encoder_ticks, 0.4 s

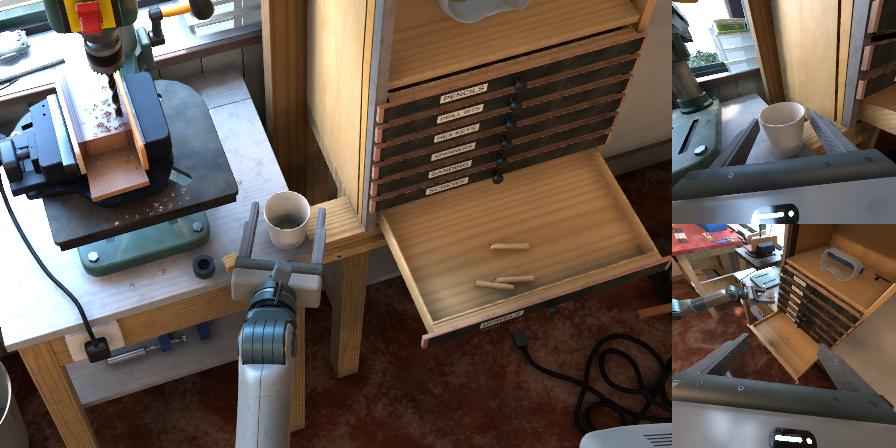R joints 3 75 40 132 -72 81 1, 447 -379 398, 57 52 -64, 68 -74 0, 128. L joints 22 10 -21 88 -155 27 -8, 799 82 42, 88 -42 -21, -43 -90 0, 92. Torso joints 690. Camera -92 366 1519, 49 -20 -85, -34 -94 2
2077,2898,2505,3549,1225,2973,2055,128,2294,2164,1805,3054,287,2360,1957,92,690

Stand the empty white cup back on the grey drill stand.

2077,2898,2506,3550,1225,2973,2055,128,2252,2180,1823,3128,282,2390,1965,128,690
